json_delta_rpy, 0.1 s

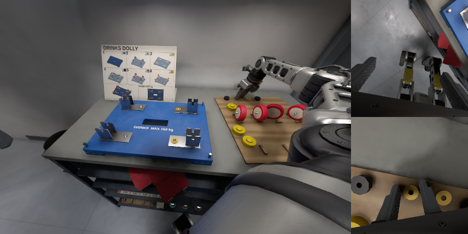R 393 -698 882, 25 -4 -97, -16 -99 0, 32. L 359 179 1108, 0 0 -100, 0 -100 0, 110. Base. Head -34 42. Camera 109 -47 1259, 62 -42 -67, -56 -83 0

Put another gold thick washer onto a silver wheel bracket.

{"right": {"grip": 0.00}}
